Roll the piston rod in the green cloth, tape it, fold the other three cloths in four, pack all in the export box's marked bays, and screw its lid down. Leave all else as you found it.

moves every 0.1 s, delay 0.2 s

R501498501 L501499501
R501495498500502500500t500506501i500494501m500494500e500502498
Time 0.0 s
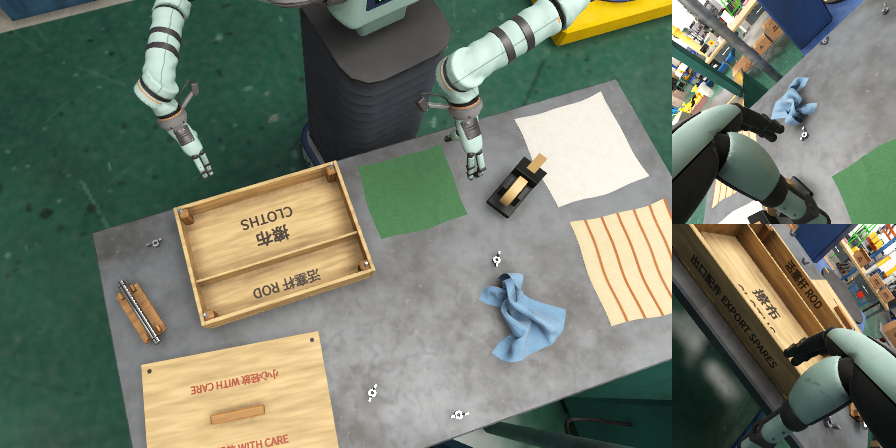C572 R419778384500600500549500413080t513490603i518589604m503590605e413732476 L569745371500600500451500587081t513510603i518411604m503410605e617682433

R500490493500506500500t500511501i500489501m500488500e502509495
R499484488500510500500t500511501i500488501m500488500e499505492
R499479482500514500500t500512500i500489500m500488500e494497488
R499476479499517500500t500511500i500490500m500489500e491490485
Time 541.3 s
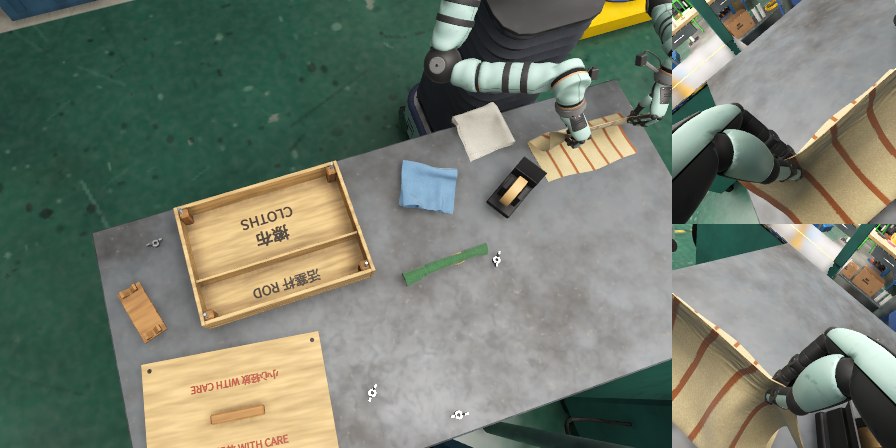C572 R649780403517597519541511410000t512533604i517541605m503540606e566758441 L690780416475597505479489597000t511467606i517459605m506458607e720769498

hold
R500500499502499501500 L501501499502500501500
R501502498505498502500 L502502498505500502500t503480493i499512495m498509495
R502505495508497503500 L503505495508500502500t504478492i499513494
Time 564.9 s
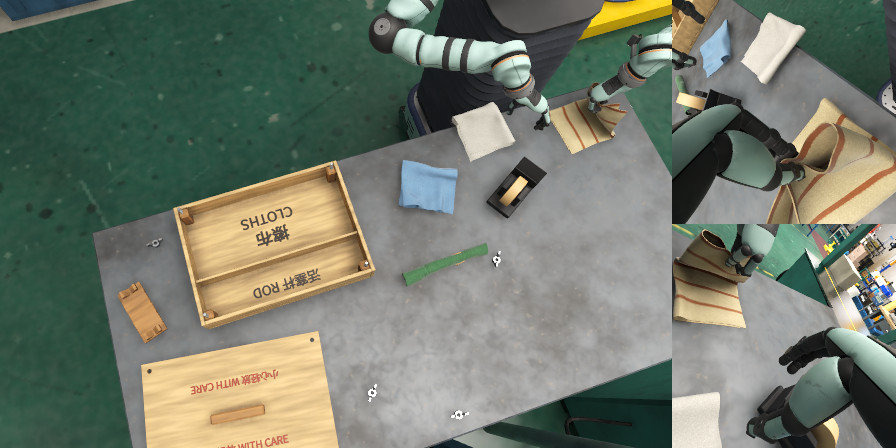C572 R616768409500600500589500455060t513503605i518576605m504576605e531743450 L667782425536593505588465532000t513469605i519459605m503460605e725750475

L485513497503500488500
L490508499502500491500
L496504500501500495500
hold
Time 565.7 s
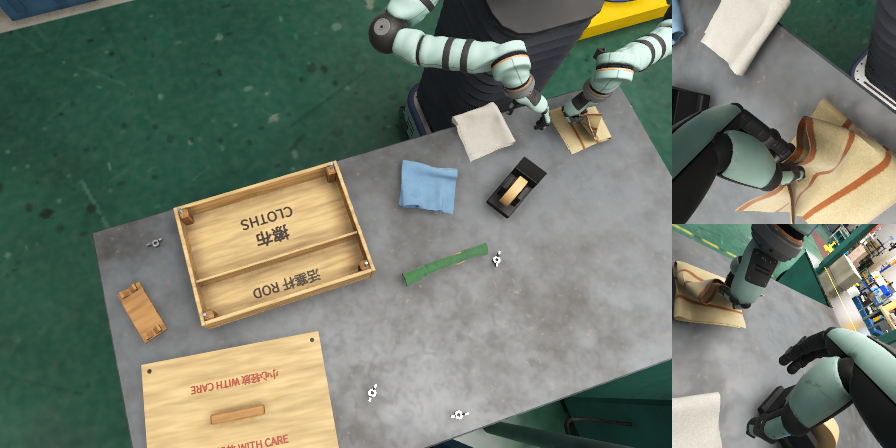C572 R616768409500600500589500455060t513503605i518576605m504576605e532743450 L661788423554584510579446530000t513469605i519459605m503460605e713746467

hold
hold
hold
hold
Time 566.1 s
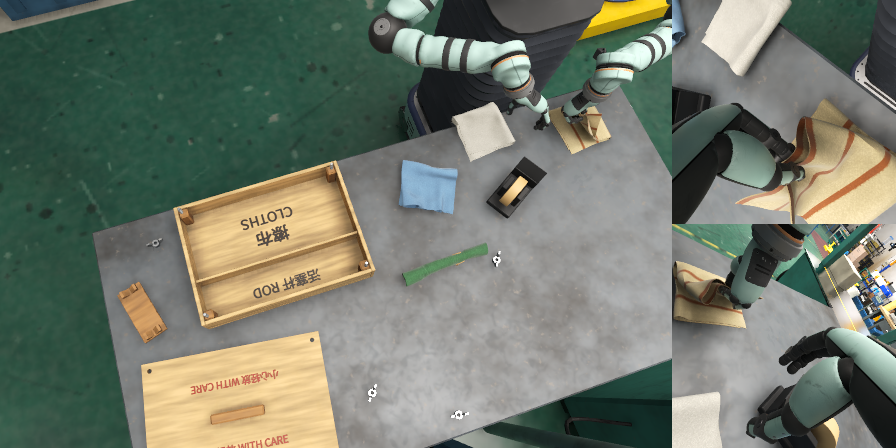C572 R616768409500600500589500455060t513503605i518576605m504576605e531743450 L660788422554584510579446530000t513469605i519459605m503460605e713746467

hold
hold
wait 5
L500500502500502499500
L499501501500504498500
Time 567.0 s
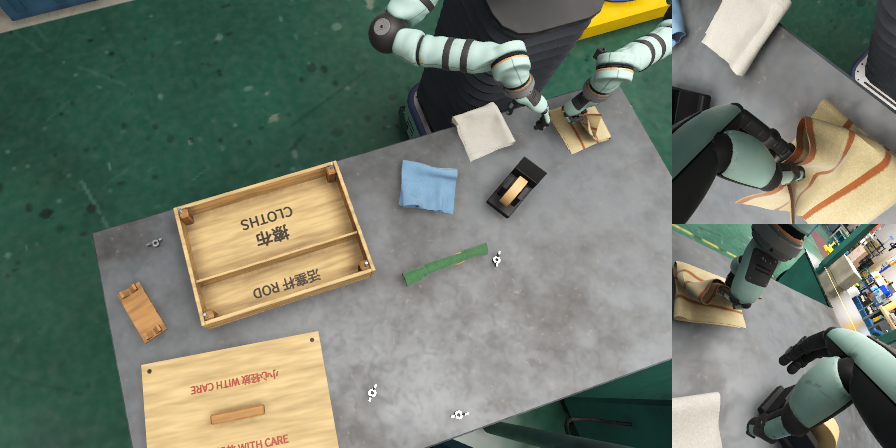C572 R616768409500600500589500455060t513503605i518576605m504576605e532743450 L660788423554584510579446530000t513469605i519459605m503460605e713746467

L499502501501506497500
L499503501501507496500
L498503501500508495500
L498504502500508495500
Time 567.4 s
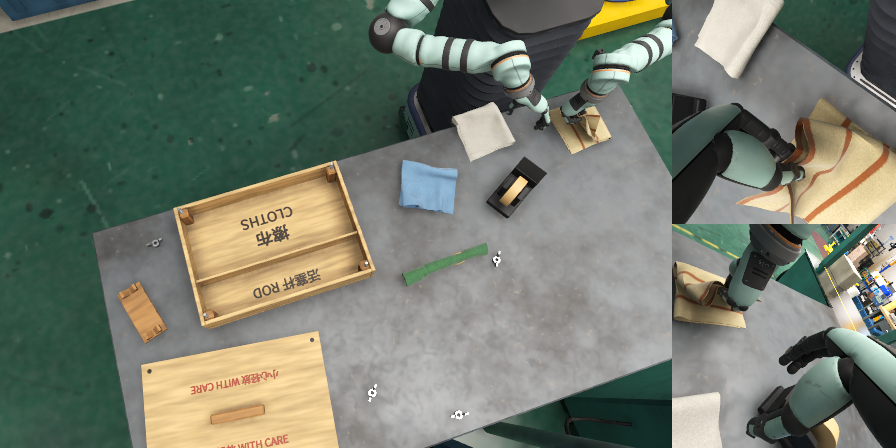C572 R616768409500600500589500455060t513503605i518576605m504576605e532743450 L660789422557582507579443523000t513469605i519459605m503460605e711746466

L498504502501508495500
L498505501501508495500
L498508501500507495500
L497510501500506496500
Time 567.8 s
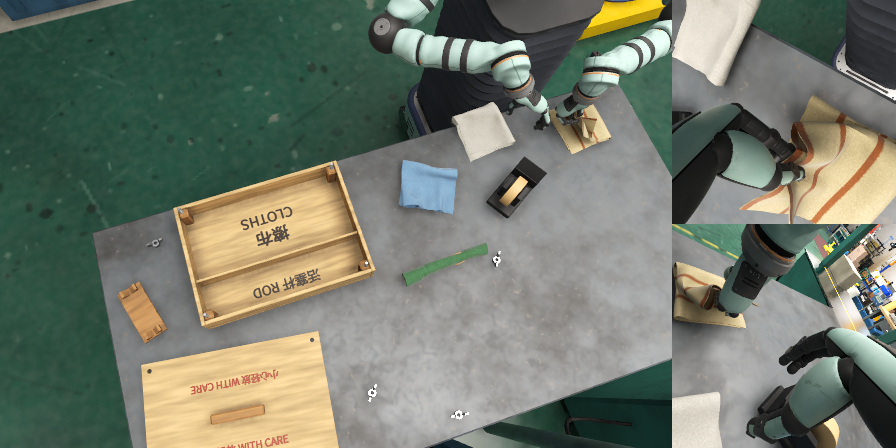C572 R616768409500600500589500455060t513503605i518576605m504576605e532743450 L659791422564577500576436513000t513469605i519459605m503460605e707745465

L497512502500506496500
L497512502500505496500
L498509501500503497500
L499504501500502499500
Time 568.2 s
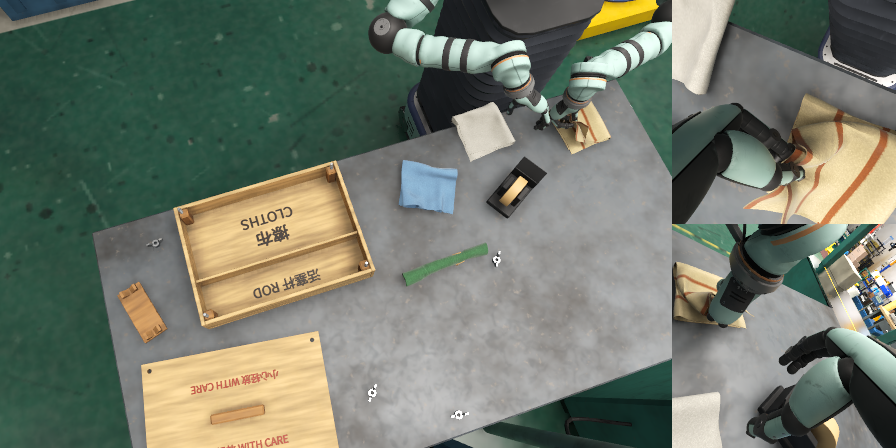C572 R616768409500600500589500455060t513503605i518576605m504576605e532743450 L658796422569572494572431506000t513469605i519460605m503460605e703746465

L500501501
hold
hold
hold
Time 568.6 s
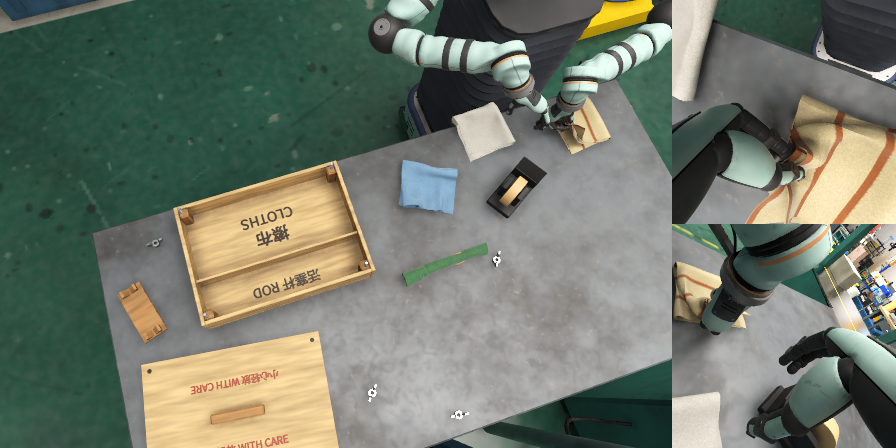C572 R616768409500600500589500455060t513503605i518576605m504576605e532743450 L657799422570571493571430504000t513469605i519460605m503460605e702747466

hold
hold
hold
L501498502
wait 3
L501496501500498500500
L502493502500496500500
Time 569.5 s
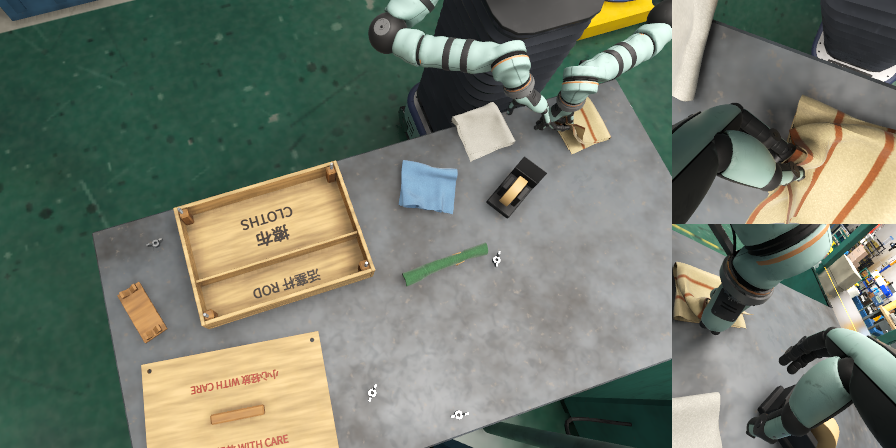C572 R616768409500600500589500455060t513503605i518576605m504576605e532743450 L657799422570571493571430504000t513469605i519460605m503460605e702747466

L503491503500493501500
L504489503500491502500
L504487504499490501500
L504488504499490501500e504499500
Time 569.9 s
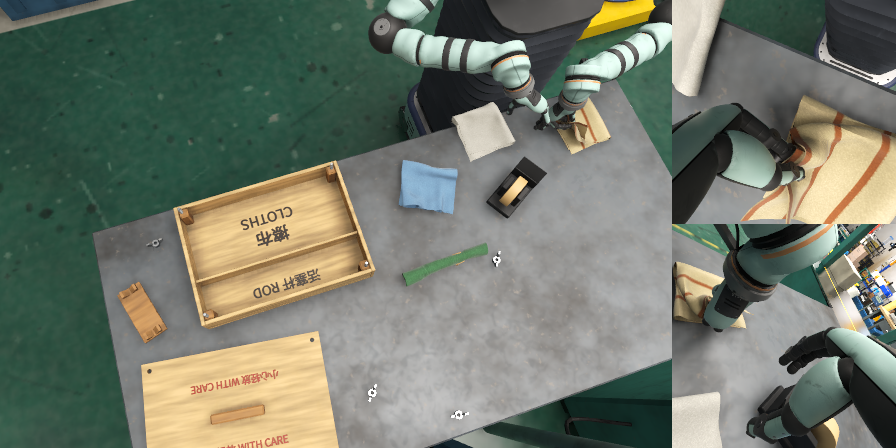C572 R616768409500600500589500455060t513503605i518576605m504576605e532743450 L658796423570572498571431510000t513469605i519460605m503460605e704746465

L502490506500490501500
L501492508500491501500
L499496510500493501500
L497499511500494500500
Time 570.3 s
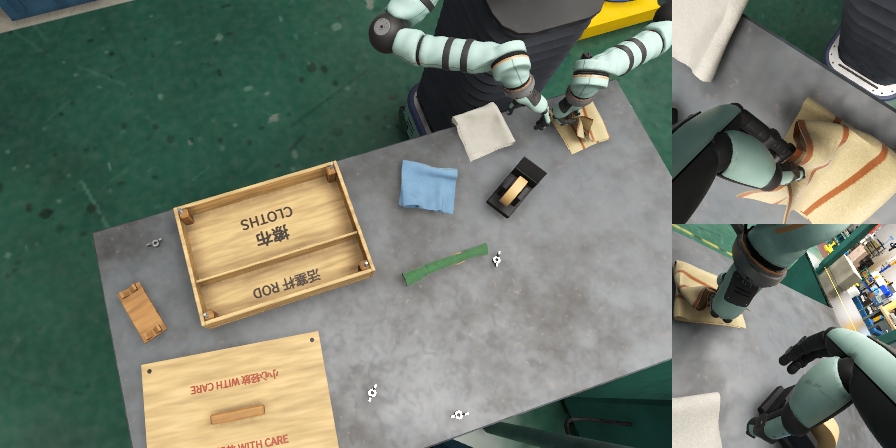C572 R616768409500600500589500455060t513503605i518576605m504576605e532743450 L659792425568573508570432521000t513469605i519460605m503460605e706745465

L498500510500496500500
L499500507500498500500
hold
hold
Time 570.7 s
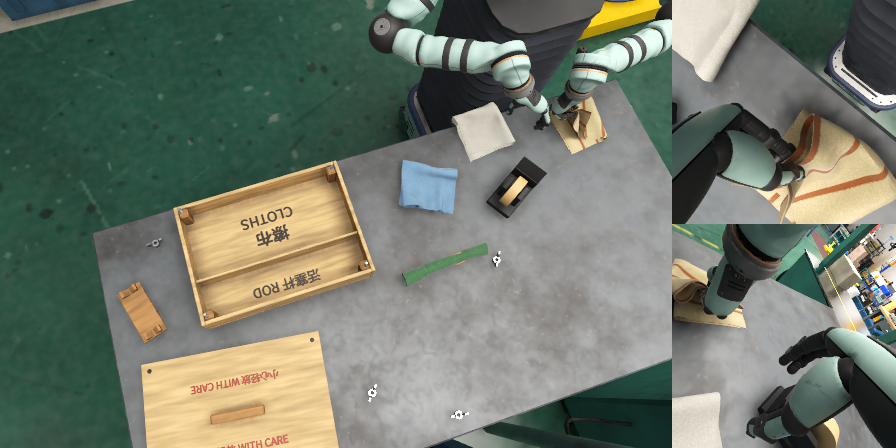C572 R616768409500600500589500455060t513503605i518576605m504576605e532743450 L658792429567573513569432526000t513469605i519460605m503460605e707746466

hold
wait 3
L500500501
L499503500
L498506500
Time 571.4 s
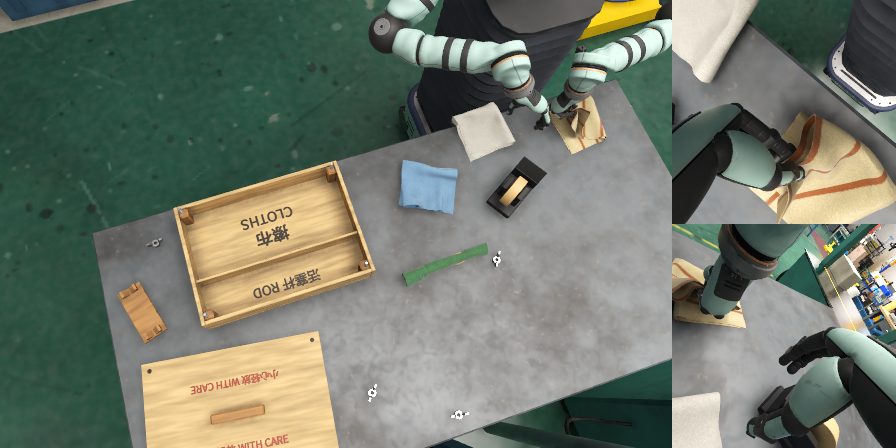C572 R616768409500600500589500455060t513503605i518576605m504576605e532743450 L658792429567573514569432526000t513469605i519460605m503460605e706746466

L498507499
L498507499
L498508498
L499507496
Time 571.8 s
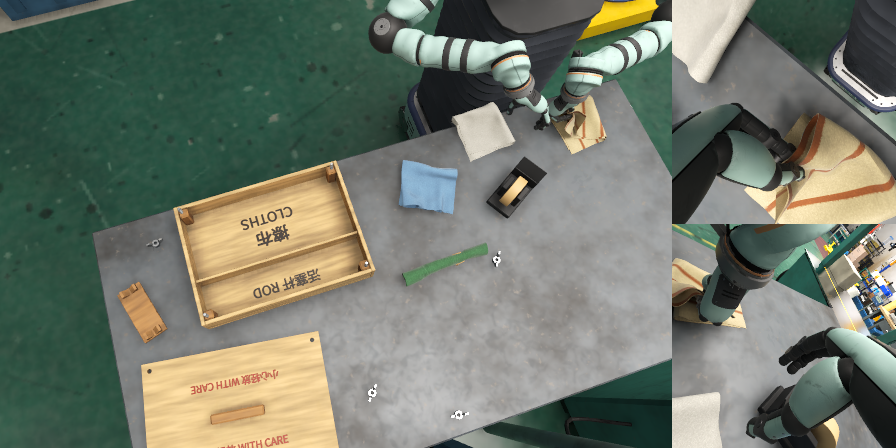C572 R616768409500600500589500455060t513503605i518576605m504576605e532743450 L657796428567573514569432526000t513469605i519460605m503460605e704747466

L500505495
L500503493
L500502492500502500500
L501501492500503500500
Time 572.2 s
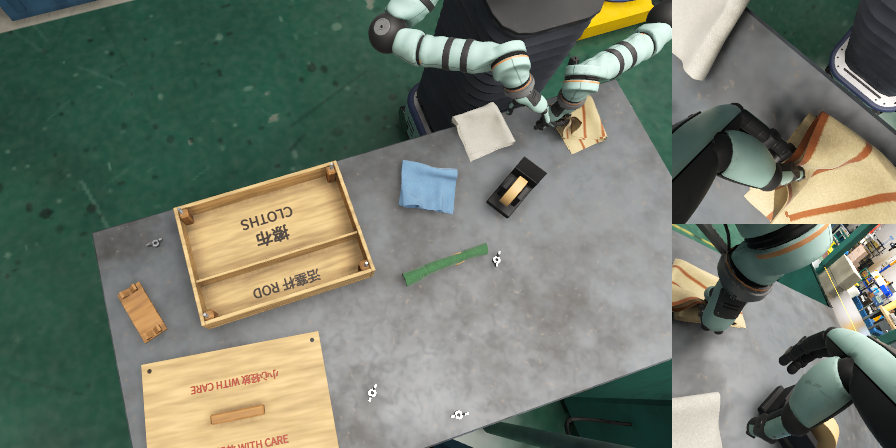C572 R616768409500600500589500455060t513503605i518576605m504576605e532743450 L656799425567573514569432526000t513469605i519460605m503460605e702747466

L502500492500503500500
L502499494499503501500
L501499497
hold
